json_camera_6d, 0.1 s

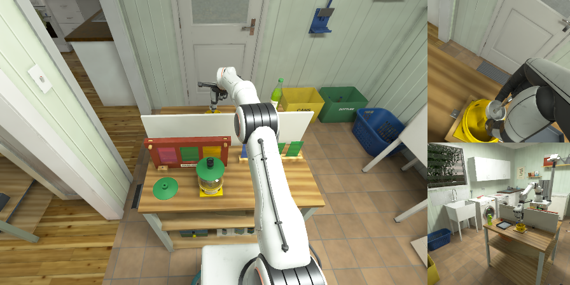R -4 -212 1111, -13 66 74, -4 -74 67, 21, tips 22 37 176, 22 96 178, 9 63 93, -14 59 83, -31 58 75. Base. Camera 827, 0 -67 -74
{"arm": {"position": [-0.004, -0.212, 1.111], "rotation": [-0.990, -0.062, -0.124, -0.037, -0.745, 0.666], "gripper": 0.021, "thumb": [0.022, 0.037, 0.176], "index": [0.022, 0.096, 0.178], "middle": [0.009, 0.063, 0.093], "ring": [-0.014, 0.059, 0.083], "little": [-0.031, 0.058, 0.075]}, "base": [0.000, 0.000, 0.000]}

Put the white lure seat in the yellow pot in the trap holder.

{"arm": {"position": [-0.003, -0.197, 1.127], "rotation": [-0.990, -0.062, -0.124, -0.036, -0.746, 0.665], "gripper": 0.006, "thumb": [0.022, 0.042, 0.176], "index": [0.022, 0.093, 0.177], "middle": [0.009, 0.063, 0.093], "ring": [-0.015, 0.059, 0.083], "little": [-0.030, 0.058, 0.074]}, "base": [0.000, 0.000, 0.000]}
